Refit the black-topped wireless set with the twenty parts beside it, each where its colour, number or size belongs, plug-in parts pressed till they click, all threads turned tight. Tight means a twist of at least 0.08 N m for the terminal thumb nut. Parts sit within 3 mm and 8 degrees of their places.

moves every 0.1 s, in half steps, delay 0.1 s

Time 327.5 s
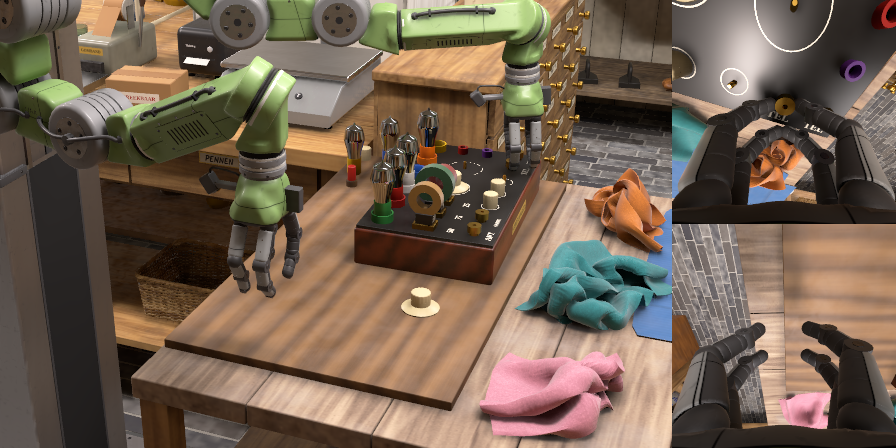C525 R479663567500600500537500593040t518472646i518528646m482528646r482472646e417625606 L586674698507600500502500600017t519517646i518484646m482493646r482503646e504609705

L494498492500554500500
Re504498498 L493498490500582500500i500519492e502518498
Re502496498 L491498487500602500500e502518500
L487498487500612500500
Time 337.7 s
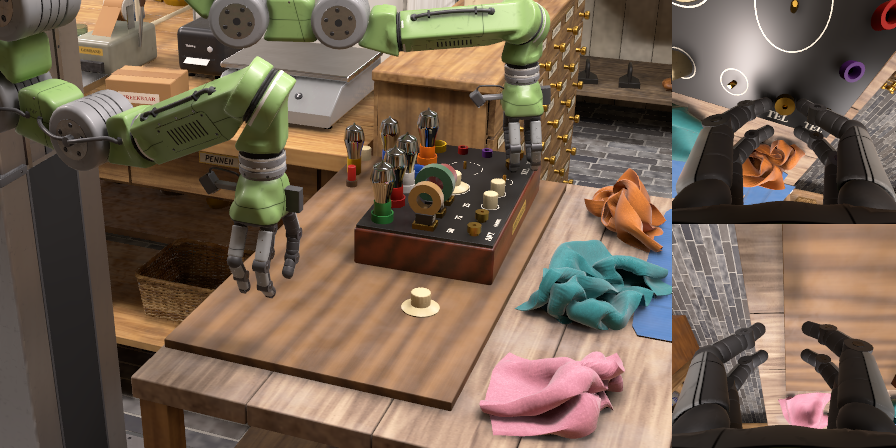C525 R479663567500600500537500593040t518472646i518528646m482528646r482472646e417625606 L586674698507600500502500600025t518520646i518479646m482481646r482520646e504610705

Lt500496500i500504500m500505500r500496500
Lt500501500i500504500m500505500r500496500
Li500504500m500505500r500496500
Li500499500m500505500r500496500
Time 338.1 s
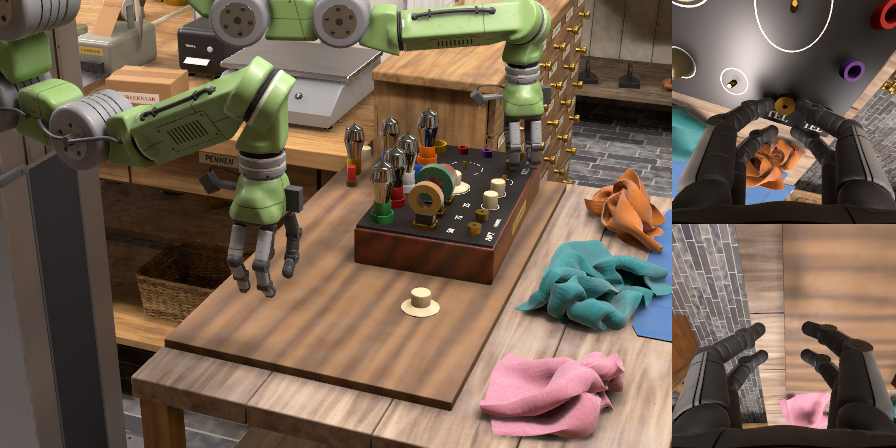C525 R479663567500600500537500593040t518472646i518528646m482528646r482472646e417625606 L586674698507600500502500600020t518520646i518483647m482487647r482515646e504610705

Lm500505500r500496500
Lm500505500r500495500
Lm500505500r500495500
Lm500505500r500495500
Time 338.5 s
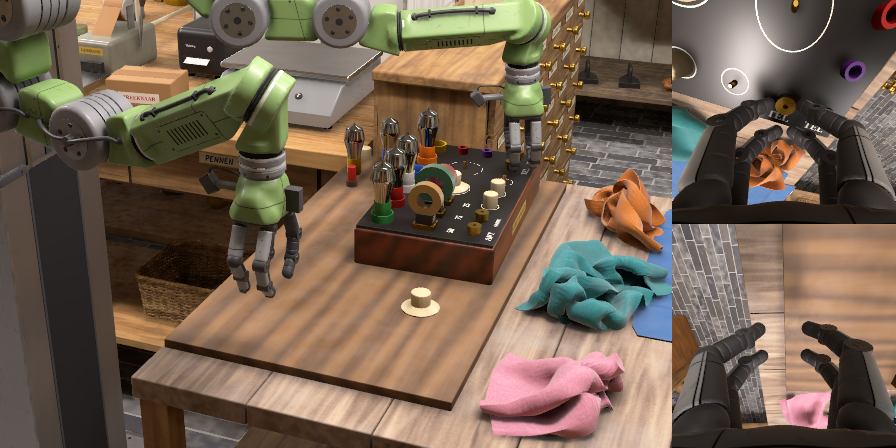C525 R479663567500600500537500593040t518472646i518528646m482528646r482472646e417625606 L586674698507600500502500600022t518520646i518482646m482493647r482510646e504610705

Lm500503500r500495500
Lt500499500i500501500m500502499r500499499
Lt500493498i500510497m500510495r500491496
Lt500498500i500502500m500502499r500497499
Lr500499499
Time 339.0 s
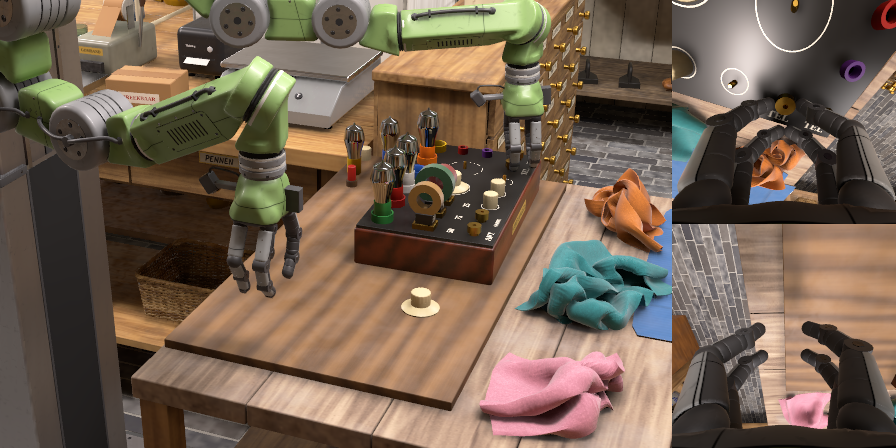C525 R479663567500600500537500593040t518472646i518528646m482528646r482472646e417625606 L586674698507600500502500600020t518519647i518483647m482494647r482508646e504610705

Lt500494498i500508497m500510496r500491496
Lt500488495i500517493m500518490r500483491
L496500500500504500500t500486494i500521491m500522488r500479489
L496500496500526500500
L494498492500554500500
L493498490500584500500
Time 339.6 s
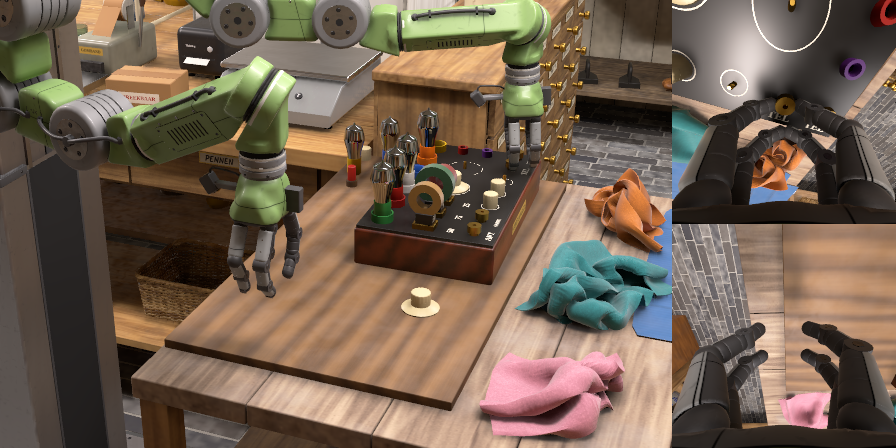C525 R479663567500600500537500593040t518472646i518528646m482528646r482472646e417625606 L586674697507600499514500599016t518517646i518485646m482496646r482507646e504610705

L491498487500604500500t500487495
L489498487500612500500
L485498489500612500500
L484498493500612500500
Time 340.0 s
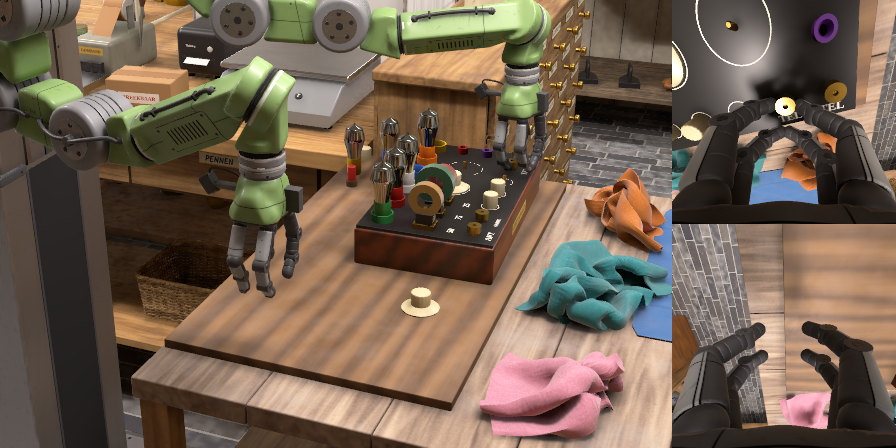C525 R479663567500600500537500593040t518472646i518528646m482528646r482472646e417625606 L584674695505600495569500572016t518517646i518485646m482496646r482507646e504612705

L482498495500614500500
L482498499498614500500
L482498501498612500500
L486498503500596498500
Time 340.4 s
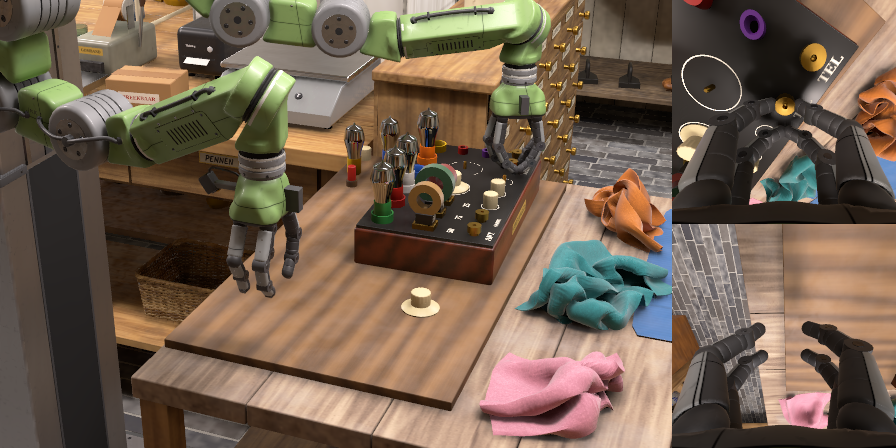C525 R479663567500600500537500593040t518472646i518528646m482528646r482472646e417625606 L581674694499600493599500490016t518517646i518485646m482496646r482507646e504614705

L490498503500576498500
L494498502500544500500
hold
hold
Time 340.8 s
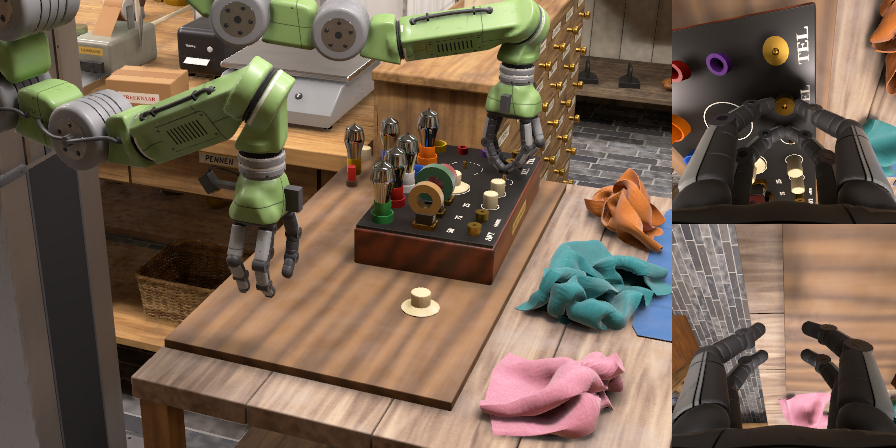C525 R479663567500600500537500593040t518472646i518528646m482528646r482472646e417625606 L579674694496600494585500447016t518516645i518485646m482496646r482507646e504615705

hold
Lt500494498i500511496m500511495r500489495
Lt500501500i500501500m500501500r500499500
Li500499500m500499500r500501500
Lt500502500i500499500m500499500r500501500
Lt500502500i500499499m500498499r500502499
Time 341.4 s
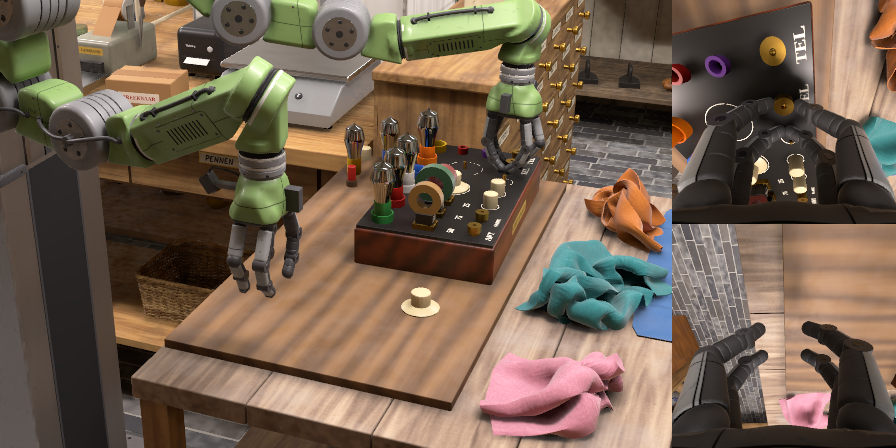C525 R479663567500600500537500593040t518472646i518528646m482528646r482472646e417625606 L579674694496600494585500447019t518517646i518482647m482495647r482509646e505615705

Lt500503500i500499499m500498499r500502499
Lt500508500i500493500m500488500r500512500
L496498500t500506501i500492501m500483501r500513501
Lt500503501i500494501r500511501
